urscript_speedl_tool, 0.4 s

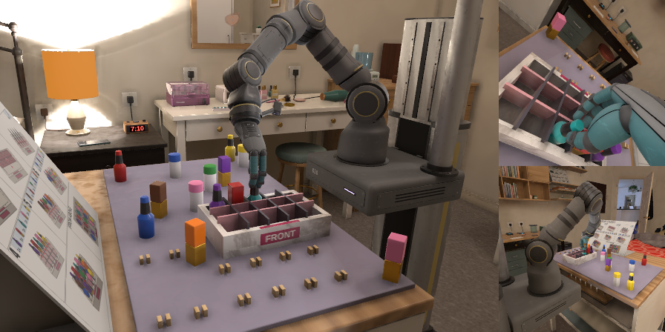R 17 277 741, -1 100 3, 17 3 -98, 16, tips 11 26 104, 18 54 104, 3 54 102. Base. Camera 377, 1 32 95, 100 -2 0

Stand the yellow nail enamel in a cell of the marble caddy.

speedl(in_tool([-0.001, -0.010, -0.054, 0.00, 0.00, 0.00]), a=5)
rq_move(171)
set_thumb([0.002, -0.015, -0.001])
set_index([0.000, 0.014, 0.002])
set_middle([0.000, 0.011, 0.006])
set_base([0.000, 0.000, 0.000])
